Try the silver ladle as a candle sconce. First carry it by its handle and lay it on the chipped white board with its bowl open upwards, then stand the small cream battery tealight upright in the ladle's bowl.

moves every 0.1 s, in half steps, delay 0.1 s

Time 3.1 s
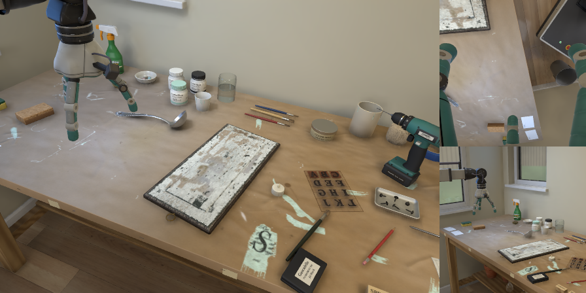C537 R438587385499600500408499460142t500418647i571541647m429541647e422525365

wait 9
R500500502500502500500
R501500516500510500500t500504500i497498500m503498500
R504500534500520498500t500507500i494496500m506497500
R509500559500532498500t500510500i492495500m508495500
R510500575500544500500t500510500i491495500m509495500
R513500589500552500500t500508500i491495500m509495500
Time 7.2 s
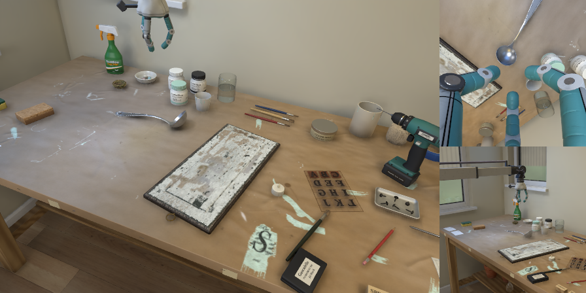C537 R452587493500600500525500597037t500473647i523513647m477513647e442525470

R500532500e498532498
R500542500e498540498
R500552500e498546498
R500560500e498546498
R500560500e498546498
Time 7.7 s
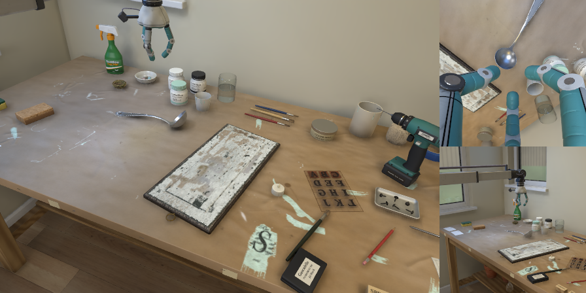C537 R452597493500600500525500597037t500473647i523513647m477513647e442536470

R500560500e498546498
R500560500e498546498
R500558500e498546498
R500558500e498546498
R500560500e498546498
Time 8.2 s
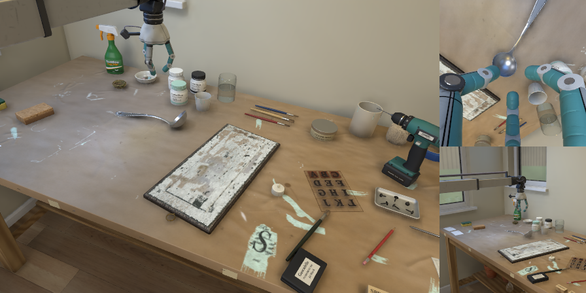C537 R452609493500600500525500597037t500473647i523513647m477513647e442549470

R500560500e498546498
R500558500e498546498
R500560500e498546498
R500560500e498546498
R500560500e498546498
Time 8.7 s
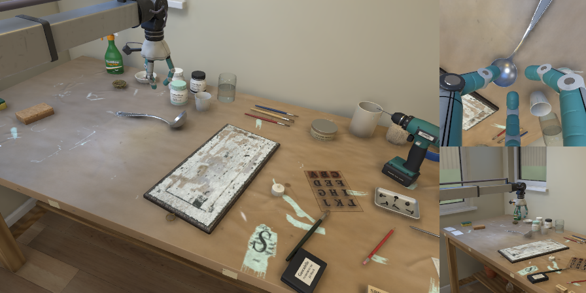C537 R452622493500600500525500597037t500473647i523513647m477513647e442561470

R500558500e498546498
R500558498e498546498
R500558498e498546498
R500554500e498546498
R500544500e498544500
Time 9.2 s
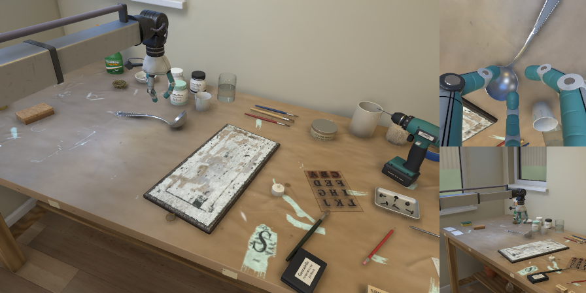C537 R452634493500600500525500597037t500473647i523513647m477513647e442574470

R500532500e498532500
hold
hold
hold
hold
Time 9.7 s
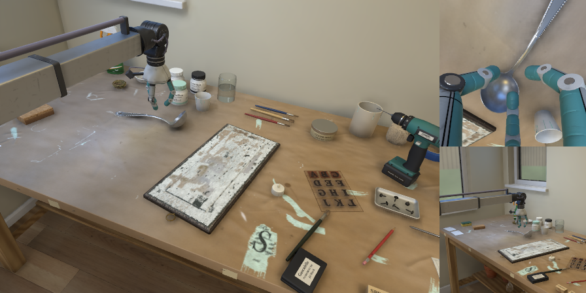C537 R452639493500600500525500597037t500473647i523513647m477513647e442578470

R497500510
R495500518
R493500522
R495500516
R497500510
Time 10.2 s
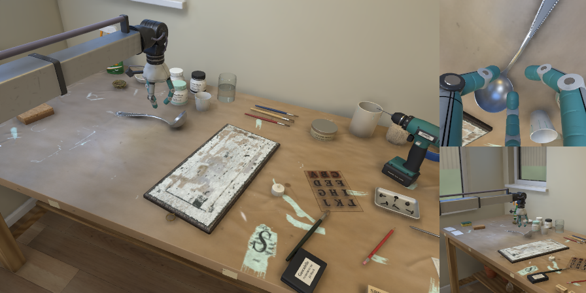C537 R451639497500600500525500597037t500473647i523513647m477513647e441578474

hold
hold
hold
R500504500
R500518500e498518498
R500536500e498534498
